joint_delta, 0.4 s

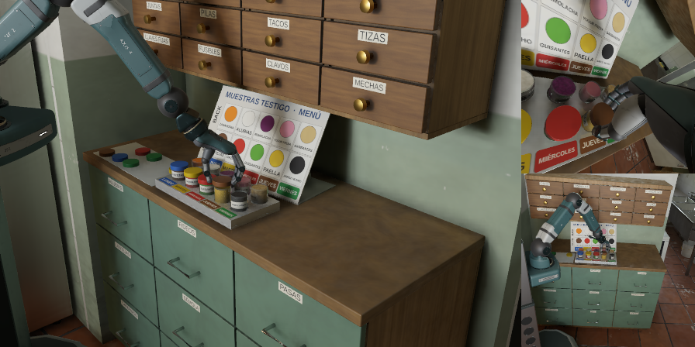R joints -18 41 105 -3 0, 620 195 939, 0 0 -100, 95 30 0, 48, tips 15 15 124, 21 78 126, 4 77 126. Torso joints 707. Base. Camera 1117 -1047 1500, -28 88 -38, 95 30 0

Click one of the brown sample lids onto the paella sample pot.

R501509508473517496t500502500i500498500m500499500 B500500500
